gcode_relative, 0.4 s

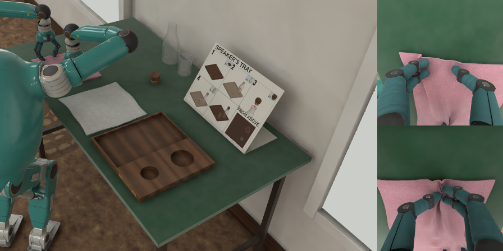R 388 -194 17, -1 1 -100, -69 72 2, 1, tips 0 -6 141, 12 12 145, -12 11 145. L 525 -10 19, 0 1 -100, 70 -72 0, 43, tips 0 32 145, 12 -29 146, -12 -28 146. Base. Camera -1258 -844 1208, 77 4 -64, 13 -99 9

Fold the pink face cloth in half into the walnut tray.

T1 G91 G1 X0.0 Y0.0 Z0.0 A0.0 B0.0 C0.0 S0.1
T2 G91 G1 X1.1 Y-1.7 Z4.9 A0.0 B0.0 C0.0 S55.6
T2 M100 (thumb) 0.0 8.0 -0.1
T2 M100 (index) 0.0 -10.4 1.0
T2 M100 (middle) 0.0 -11.8 0.2
